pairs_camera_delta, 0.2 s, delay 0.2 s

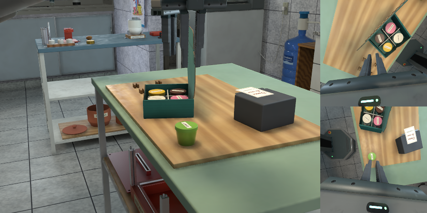R 68 -101 793, 2 87 50, 100 -4 3, 16. L 30 -177 1166, 2 95 31, -57 27 -78, 17. Base. Camera 377, -2 -95 -32

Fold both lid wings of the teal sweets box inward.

R: position x=+20 y=+10 z=+102 rotation rx=-0.2 ry=+0.0 rz=+0.3 | L: position x=+50 y=-56 z=+5 rotation rx=+1.1 ry=+41.2 rz=+13.8 grip=-1 | base forward=+0 left=+0 turn_left=+0.0
